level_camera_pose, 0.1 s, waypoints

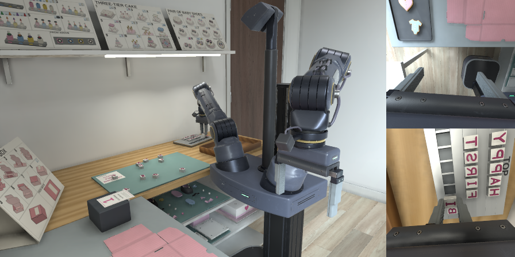R 60 478 1842, 0 100 -1, -74 1 67, 25. L 226 286 518, 0 100 0, -58 0 82, 110. Base. Camera 1339, -1 23 97, 100 4 0
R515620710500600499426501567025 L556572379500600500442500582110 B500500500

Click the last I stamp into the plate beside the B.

R516620712501600500425501567000 B501500500
